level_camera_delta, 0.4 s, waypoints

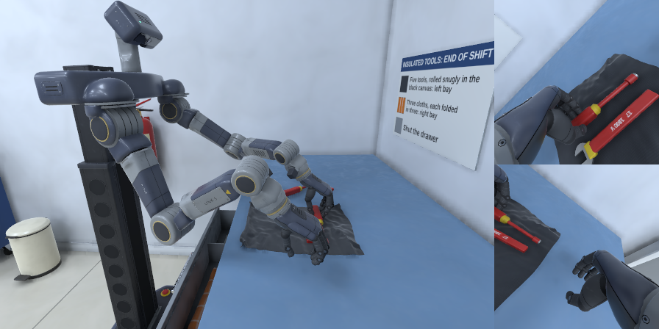R 117 390 532, 1 100 7, 99 0 -11, 36, tips 15 21 124, 21 72 125, 4 72 125, -13 72 122, -27 75 109. L 228 432 800, 0 100 1, -97 0 23, 19, tips 15 -25 125, 21 -61 125, 3 -58 125, -13 -56 122, -27 -56 109. Base. Camera 1282, -1 30 95, 100 4 0

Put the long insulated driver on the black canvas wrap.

R500500500500500500501t500501500i500500500m500500500r500500500l500500500 L500500502500500500485t499481494i499509497m501507497r500502499l500500500 B500500500
